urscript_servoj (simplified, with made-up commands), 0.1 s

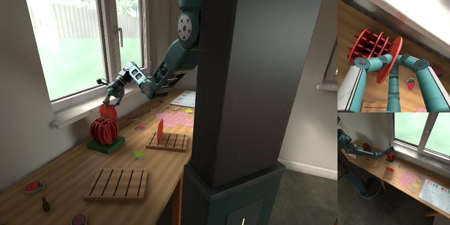R joints -8 43 63 52 -102 58, 634 207 988, 38 37 -85, 67 -74 -2, 0, tips 0 -11 152, 6 3 151, -5 3 151. Torso joints 736. Base. Camera -399 313 1353, 84 -39 -38, -41 -91 1
servoj([-0.1367, 0.7463, 1.1068, 0.9034, -1.7859, 1.0044])
rq_move(255)
set_thumb([0.000, -0.011, 0.152])
set_index([0.006, 0.003, 0.151])
set_middle([-0.005, 0.003, 0.151])
set_torso([0.736])
set_base([0.000, 0.000, 0.0000])

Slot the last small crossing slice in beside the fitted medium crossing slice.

servoj([-0.1373, 0.7447, 1.1058, 0.9015, -1.7835, 1.0017])
rq_move(216)
set_thumb([0.000, 0.011, 0.137])
set_index([-0.020, -0.012, 0.128])
set_middle([0.021, -0.012, 0.128])
set_base([0.000, 0.000, -0.0001])
